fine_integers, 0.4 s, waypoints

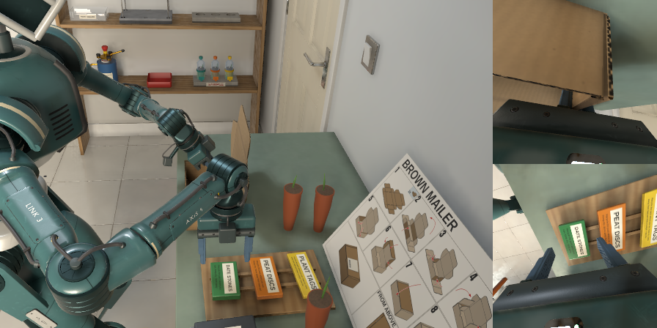R 463 -287 936, 0 0 -100, 100 -3 0, 80. L 487 103 877, 62 -1 -78, 1 100 -1, 9. Base. Camera 384 -946 1609, 14 82 -55, 99 -14 5
46295,-28683,93563,22495,21878,-2,8047,48695,10348,87729,101,24708,-132,906,0,0,0

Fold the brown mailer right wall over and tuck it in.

46318,-28619,93576,22488,21872,-21,8047,48619,10303,87333,116,24776,-201,0,308,-1016,-2
